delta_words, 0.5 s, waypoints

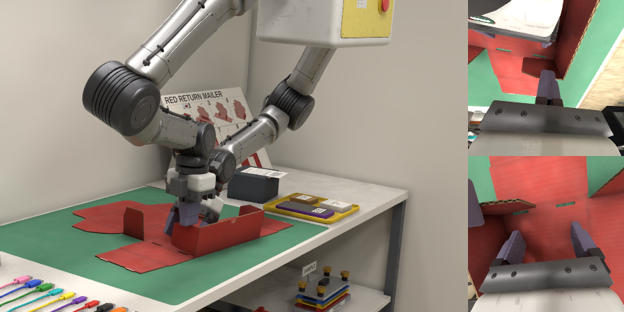R -73 524 1663, -32 86 -39, -77 0 63, 80. L -65 462 1585, 0 100 0, 77 0 -64, 0. Camera 546, 1 20 98, 100 -7 0

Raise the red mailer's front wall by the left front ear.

R right 1 down 12 tipaway 0 open 1 L left 31 up 18 away 21 tipaway 0 open 1
